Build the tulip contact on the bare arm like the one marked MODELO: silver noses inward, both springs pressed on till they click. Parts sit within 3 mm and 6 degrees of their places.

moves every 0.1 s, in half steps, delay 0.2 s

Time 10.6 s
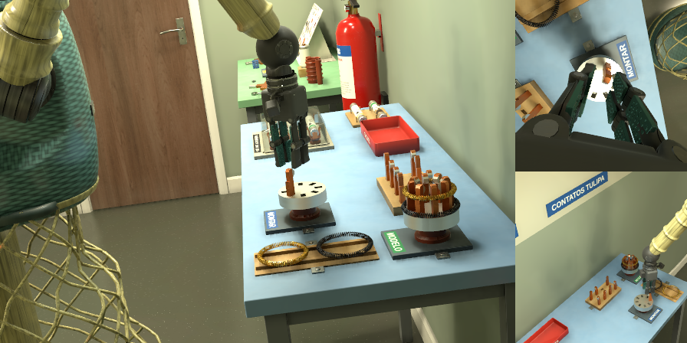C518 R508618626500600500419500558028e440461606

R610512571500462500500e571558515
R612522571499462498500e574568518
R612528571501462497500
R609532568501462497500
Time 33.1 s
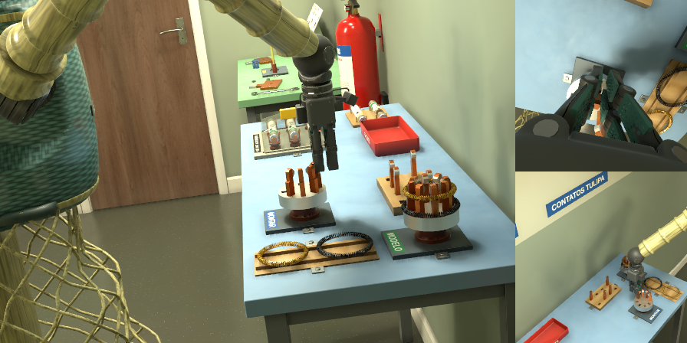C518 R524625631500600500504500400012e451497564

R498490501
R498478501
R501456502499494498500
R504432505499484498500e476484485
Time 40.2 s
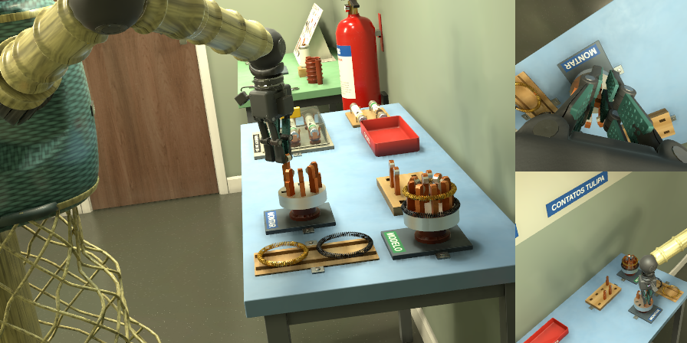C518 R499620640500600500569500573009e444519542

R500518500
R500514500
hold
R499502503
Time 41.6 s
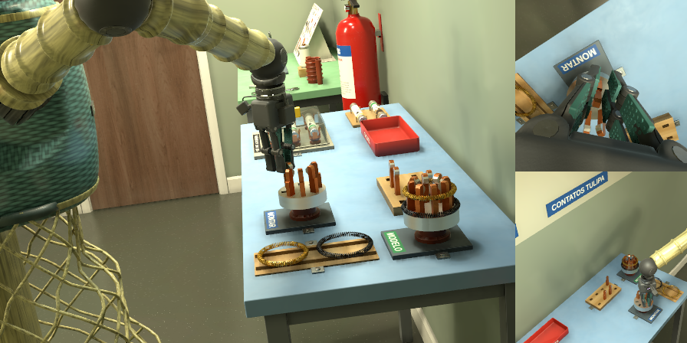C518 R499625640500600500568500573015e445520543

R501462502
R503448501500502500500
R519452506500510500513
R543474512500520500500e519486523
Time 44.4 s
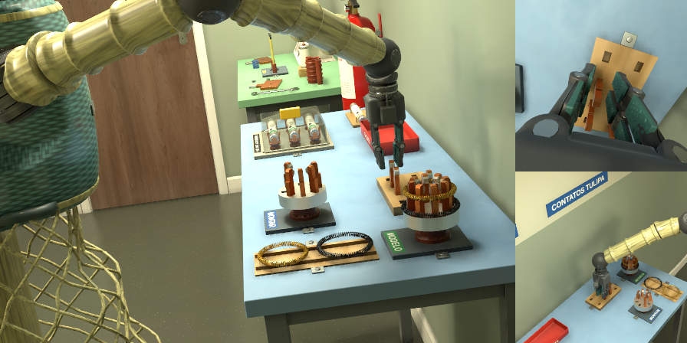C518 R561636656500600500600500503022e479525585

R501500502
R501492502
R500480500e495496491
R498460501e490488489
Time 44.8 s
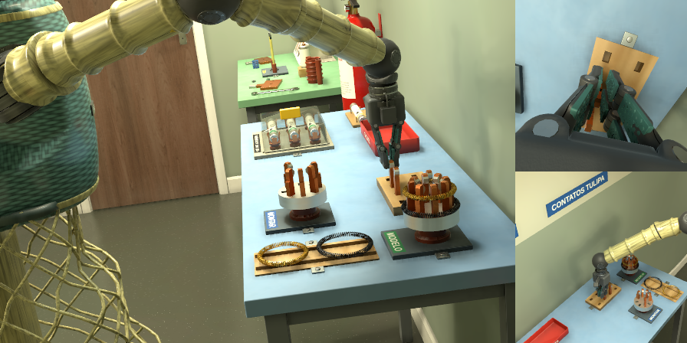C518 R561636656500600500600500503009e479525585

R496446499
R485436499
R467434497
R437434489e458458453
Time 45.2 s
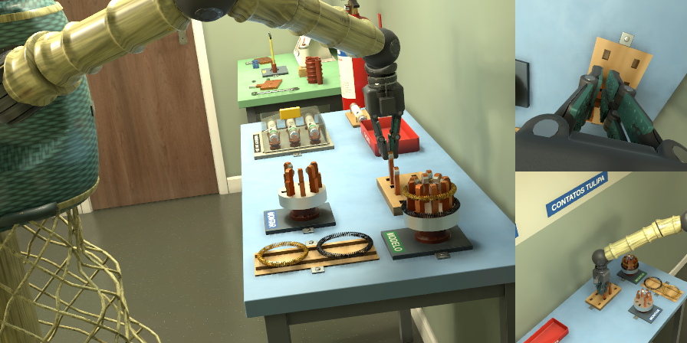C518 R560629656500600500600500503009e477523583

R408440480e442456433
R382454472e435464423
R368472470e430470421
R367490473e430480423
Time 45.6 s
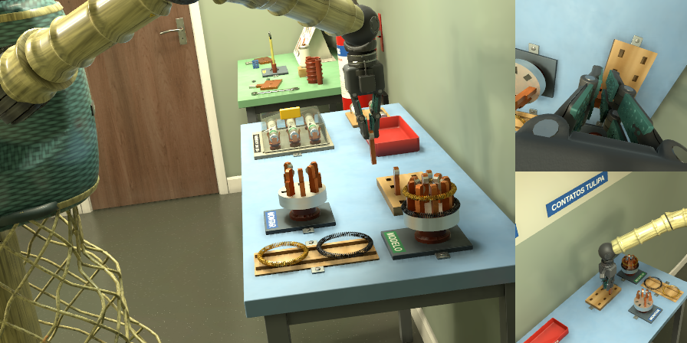C518 R548615653501600500600499503009e468513574

R374504475e440492432
R395514478e453502446
R422520483e468506463
R455520493
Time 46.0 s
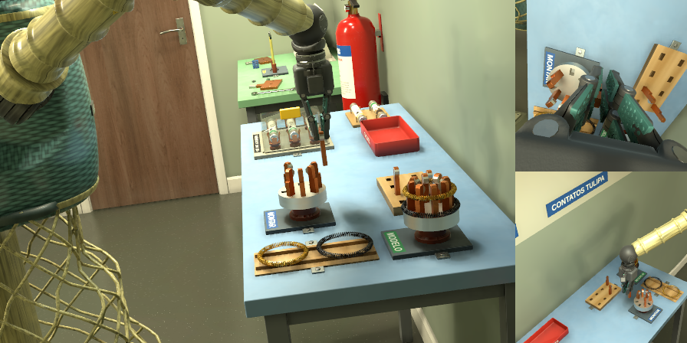C518 R520612647501600500600499503009e453509557

R482512498
R496506499
R498502501
hold
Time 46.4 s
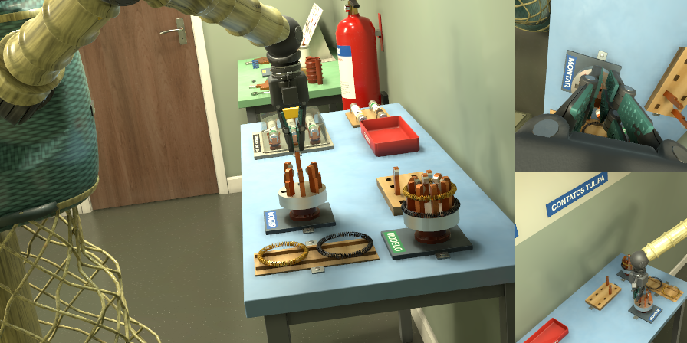C518 R509616644500600500600500503009e449510552

hold
hold
hold
R499498503
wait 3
R501506502
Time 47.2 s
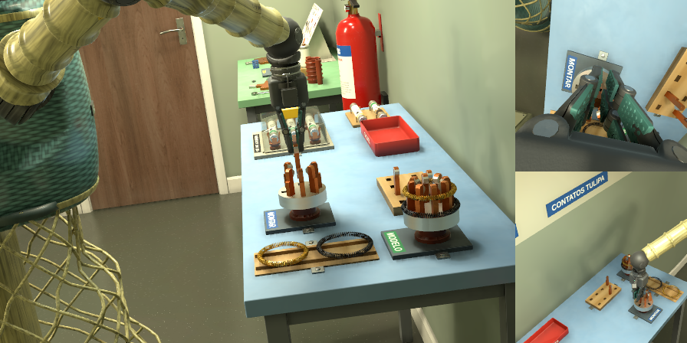C518 R509616645500600500600500503009e449510552

R501514502
R501516502
R499514503
R498512501
R498512501
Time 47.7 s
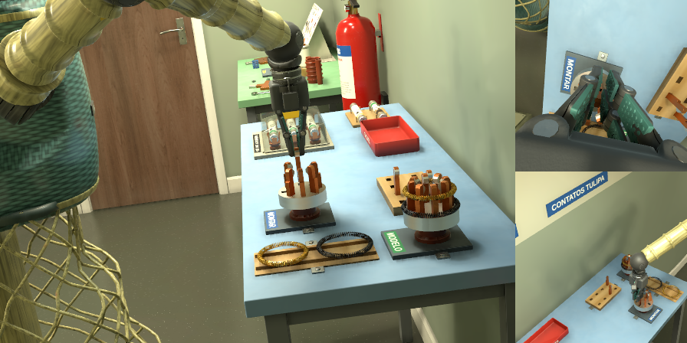C518 R509619645500600500600500503009e450510552

R498516501
R501522502
R501518502e505512496
R499512503
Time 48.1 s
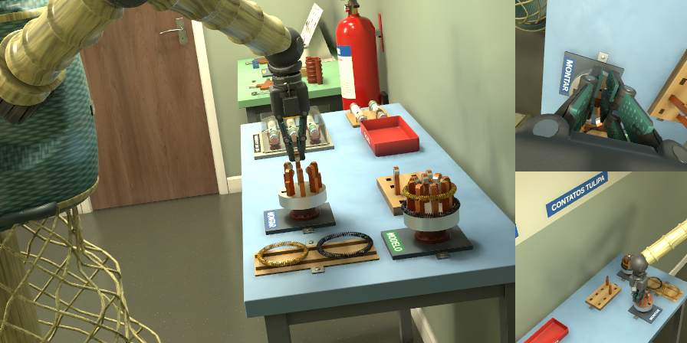C518 R509622645500600500600500503009e451511553

R498506501
hold
hold
R501502502500500500510
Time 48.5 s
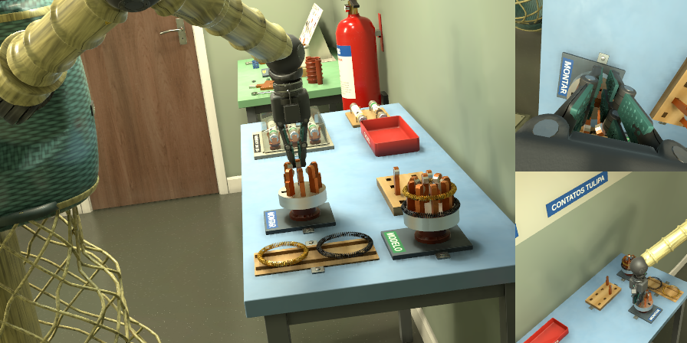C518 R509625645500600500600500503009e452513553

R501502502500500500506
hold
hold
R498498501
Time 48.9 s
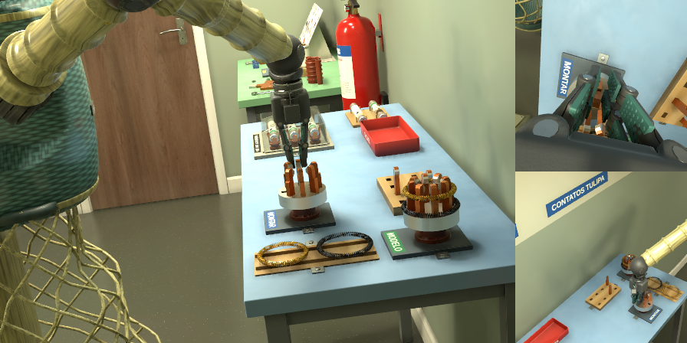C518 R509625645500600500600500503020e452513553

hold
R498492501
R501478502
R503458501
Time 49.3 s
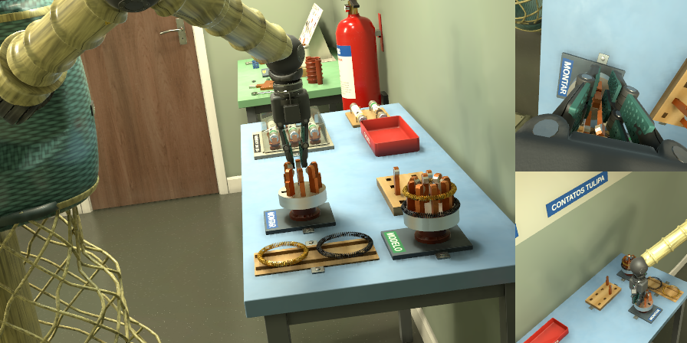C518 R509625645500600500600500503015e452513553

R504438501e480482492
R520440502500500500513e488486496
R545460501e506492511
R578486500e527498529
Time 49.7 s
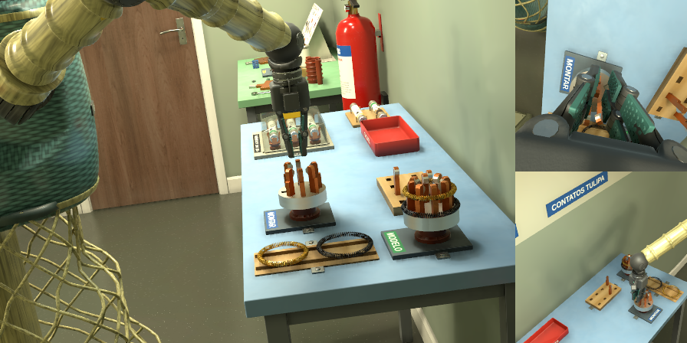C518 R510617645500600500600500503015e449510552

R610502499e545508543
R627518499e557518552
R633538499e566532559
R629556499e566542559
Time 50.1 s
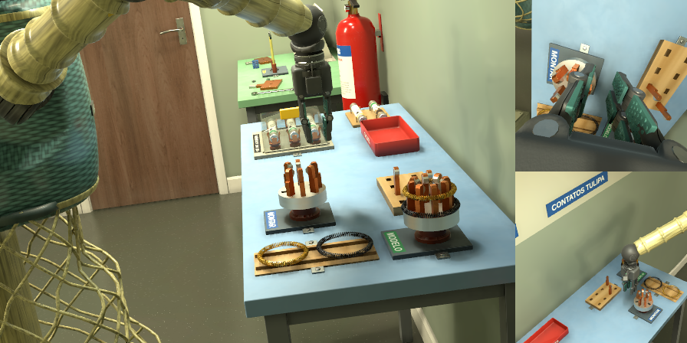C518 R525612645499600500600501503028e454510558

R616566499e563550558
R591560500e549542548
R559540498e532532531
R530520500
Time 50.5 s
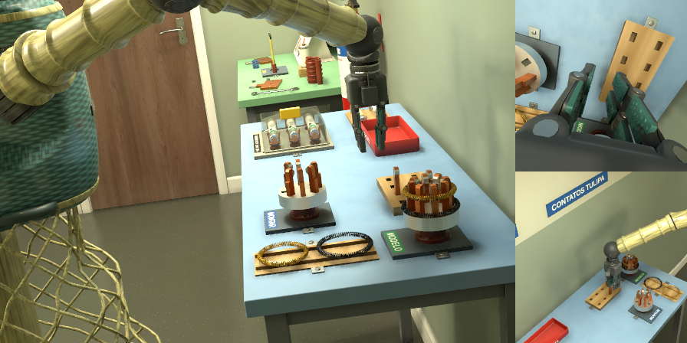C518 R553623644498600500600502503028e469519571

R509508501
hold
hold
R500510500
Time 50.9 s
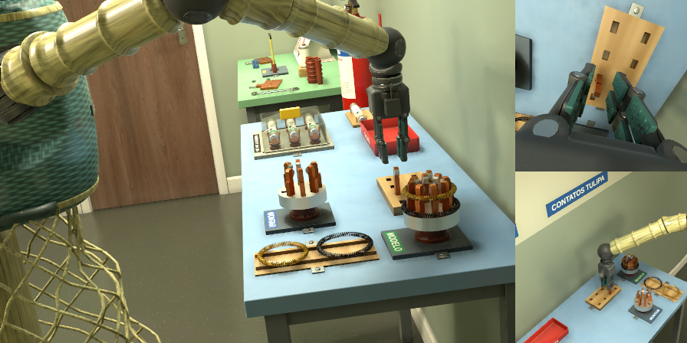C518 R561629644499600500600501503028e474523576

R500520500
R500528500
R500528500
R498522501
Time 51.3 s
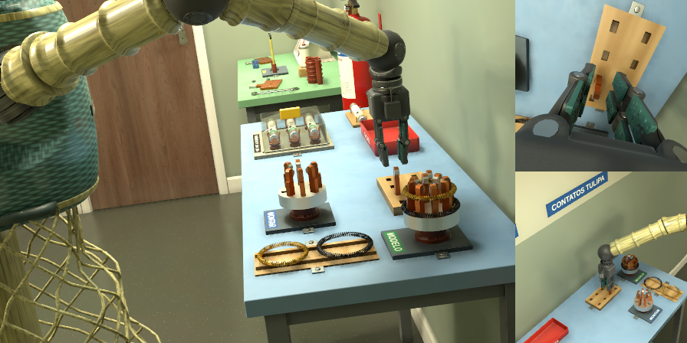C518 R561631644500600500600500503028e474524576

R499512503499500498472
hold
R498500501500500500500
hold
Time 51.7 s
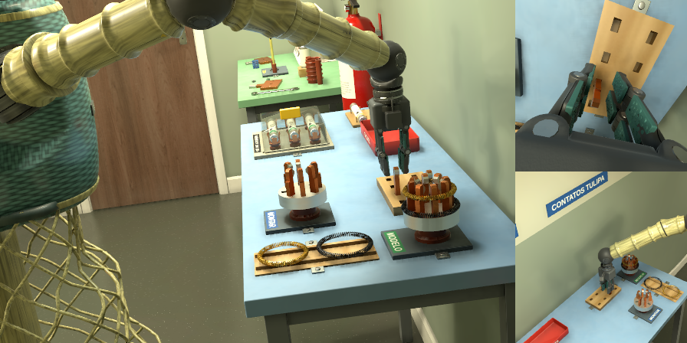C518 R561636644500600500600500503028e475526577

R500500500
hold
R500498500
R500486500
R498466501
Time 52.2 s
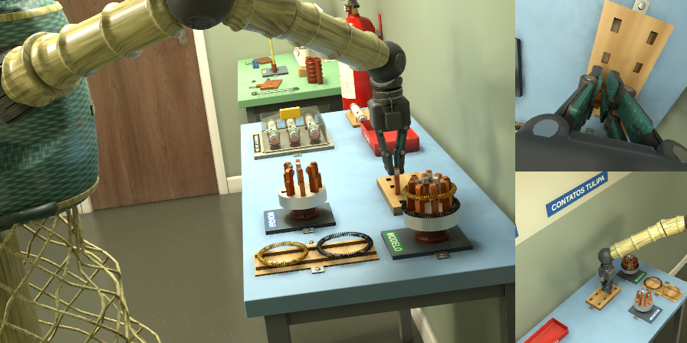C518 R561636644500600500600500503009e475526577

R494436502500508500500e483474489
R488414502500516500500e478464485
R468412499500530500500
R440428498501542502500
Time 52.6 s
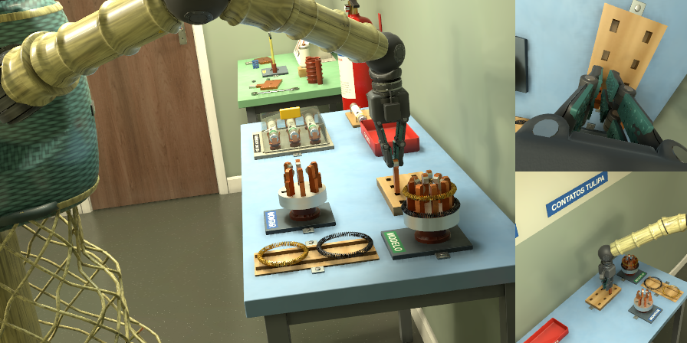C518 R561629644500600500600500501009e473523576

R409456496501548502500e449452459
R389480493499550503500e445458452
R378496492499550503500e443464452
R381500493501550502500e444468456
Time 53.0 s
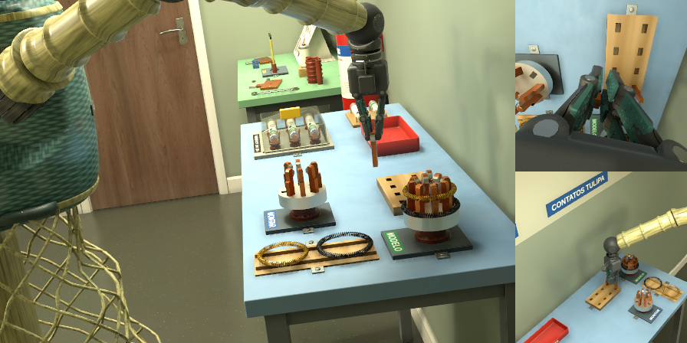C518 R549614643501600500596499472009e464511569

R401506495501546502500e456476467
R425510497499538504500e472484480
R457514498499522504500
R483512500501510502500
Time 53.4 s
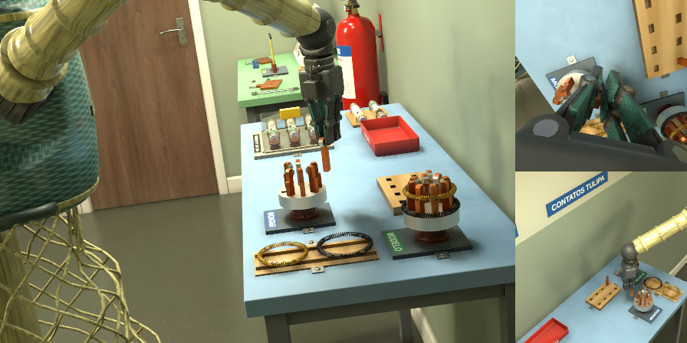C518 R525614641501600500580499440009e452504559

hold
hold
hold
R499506503
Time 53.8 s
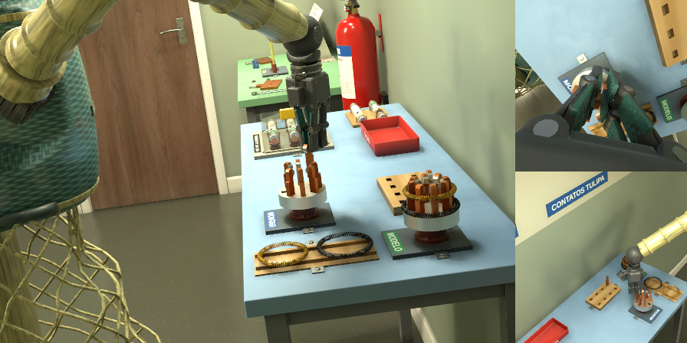C518 R519616641500600500573500431009e450504558

R499514503
R498516501
R500514500
R499512503
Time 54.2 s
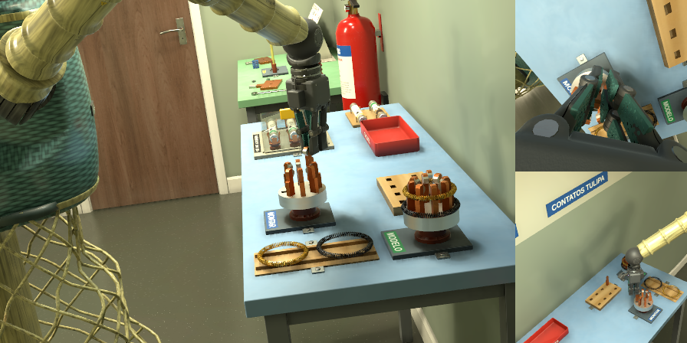C518 R519618641500600500573500432009e451504558

R499512503
R500516500
R500520500
R500518500
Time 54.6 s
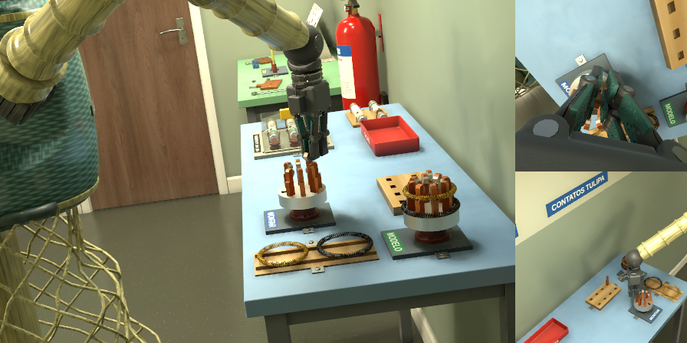C518 R519621641500600500573500432009e452505559

R498514501e506510500
R498508501e504508499
Re502502499
hold
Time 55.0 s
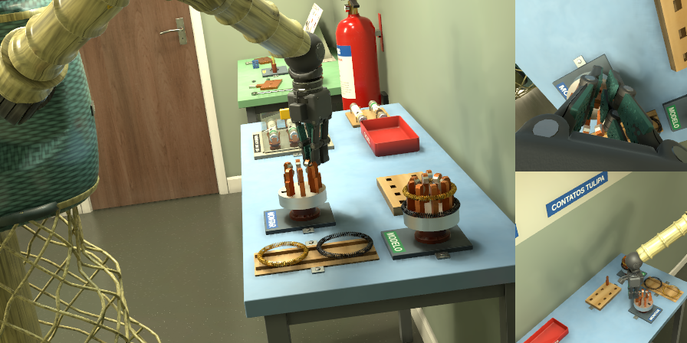C518 R519625641500600500573500432009e454506559

hold
R501500502500500500510
R501500502500500500506
hold
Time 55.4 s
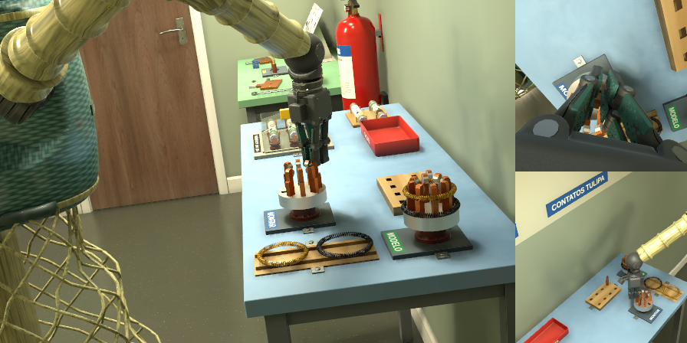C518 R519625641500600500573500432009e454507559

R498500501
R498496501
R498484501
R501472502
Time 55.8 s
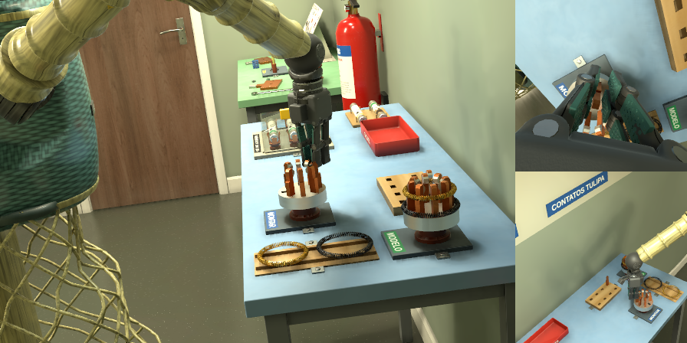C518 R519625641500600500573500432015e454507559

R501466502
R500468500498498501513e490492495
R512480498498494501500e499502496
R533494497500486500500
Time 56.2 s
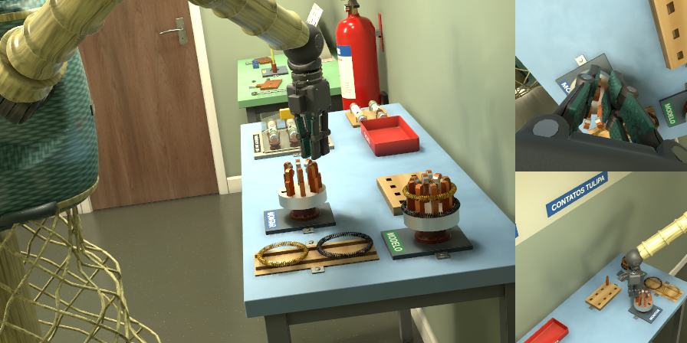C518 R519619641500600500573500432015e452504559

R561500493500474500500
R587504488499464498500
R613506483499456498500e543538525
R624514479499454498500e551550531
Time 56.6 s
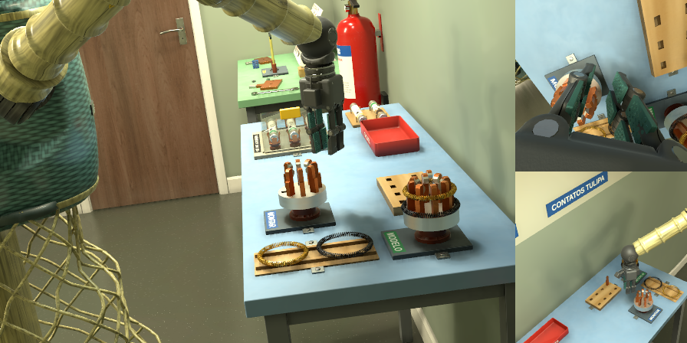C518 R529618640500600500582500443028e454506560

R632526479499454498500e559556541
R631534479499454498500e560556549
R617536484501456497500e555558548
R601532485501460497500e547556543
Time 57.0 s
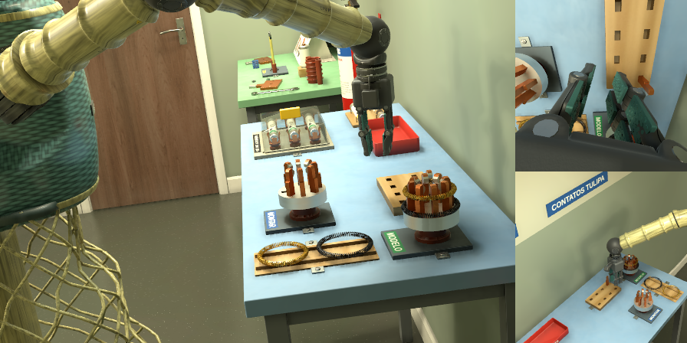C518 R556622635499600500597501474028e465516567

R571524490499468496500e532542531
R542514494499480496500
R518506498
R504498501499498498500
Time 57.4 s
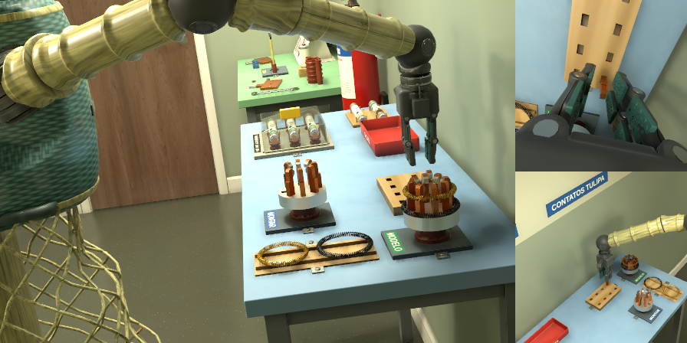C518 R575629632499600500600501501028e476528577

hold
hold
R500510500
R500522500
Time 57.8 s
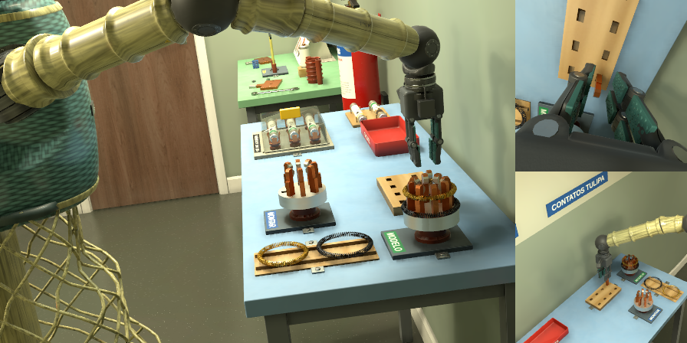C518 R576629632500600500600500503028e477529578

R500528500
R501528502
R499522503
R498514501499500498472
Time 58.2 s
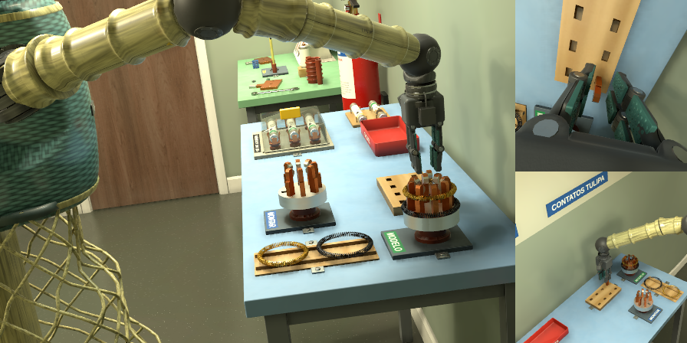C518 R577634632500600500600500503028e478531579

hold
hold
R501498502
hold
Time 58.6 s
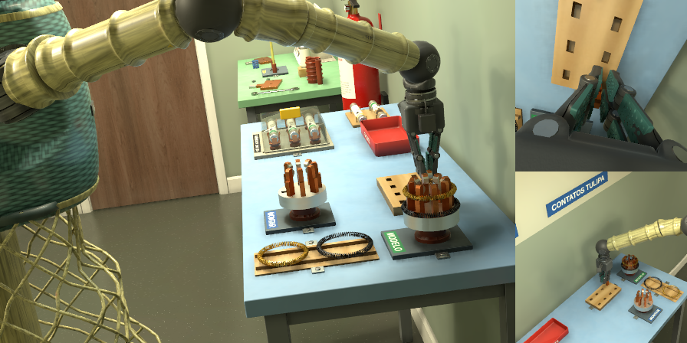C518 R576636632500600500600500503009e478532579

R499490503
R498482501
R498466501
R496454501500498500500
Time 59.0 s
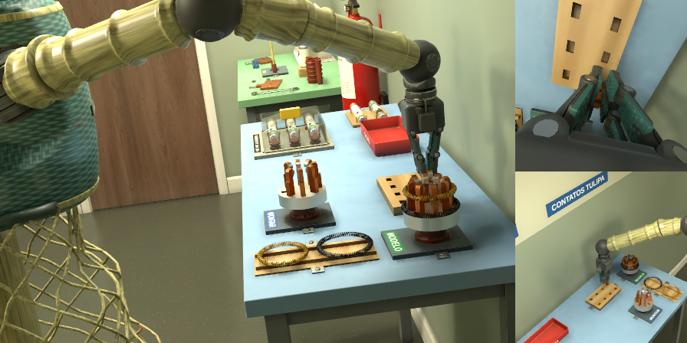C518 R577635632500600500600500503009e478532579

R484446502501490502500e483478483
R466444501500478500500e474474469
R438444499500460500500e459468449
R408444499500444500500e446468432
